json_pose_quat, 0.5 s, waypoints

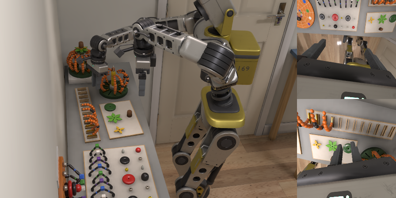R 536 -110 159, 8 12 -99, 58 -81 -5, 23. L 336 224 408, 0 0 -100, 0 -100 0, 110. Base. Camera 373 1330 1160, -5 -80 -60, -100 2 5
{"right": {"position": [0.536, -0.110, 0.159], "rotation": [0.047, -0.950, -0.303, -0.059], "gripper": 0.023}, "left": {"position": [0.336, 0.224, 0.408], "rotation": [0.001, -1.000, -0.001, -0.001], "gripper": 0.110}, "base": [0.000, 0.000, 0.000]}

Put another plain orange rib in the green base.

{"right": {"position": [0.541, -0.032, 0.138], "rotation": [0.043, -0.990, -0.118, -0.067]}, "left": {"position": [0.336, 0.225, 0.408]}}
